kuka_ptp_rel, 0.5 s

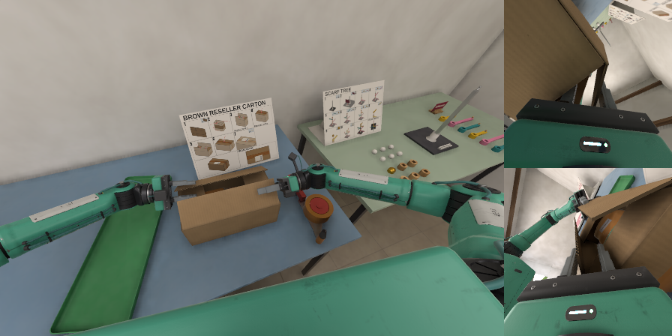R joints 44 57 -75 104 -22 42 124, 482 -118 162, -1 99 -12, 63 -9 -77, 37. L joints 59 53 -90 97 -9 43 14, 532 113 163, 1 -99 -13, 63 -9 77, 39. Torso joints 669. Base. Head -11 49. Camera 129 -16 698, 65 -13 -75, -20 -98 0

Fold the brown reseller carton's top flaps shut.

R: PTP_REL {A1 0.20, A2 3.18, A3 0.97, A4 4.73, A5 -0.50, A6 -0.90, A7 -1.18}
R: GRIP(70.5)
L: PTP_REL {A1 3.06, A2 0.37, A3 -0.38, A4 -0.11, A5 0.61, A6 0.92, A7 5.13}
L: GRIP(70.0)
